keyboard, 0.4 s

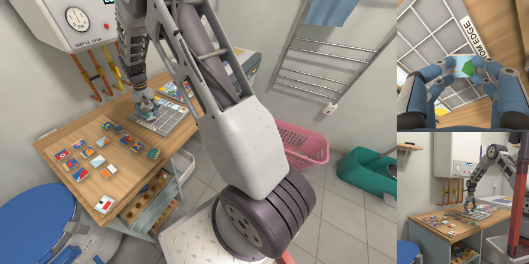R -252 489 561, 0 100 0, -88 0 -47, 28, tips 18 -21 146, 18 23 147, -18 23 147, -18 -24 147. Base. Camera 1345, 0 75 66, 100 0 0

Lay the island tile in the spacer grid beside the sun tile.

> a25 f7 w97 q23 x15
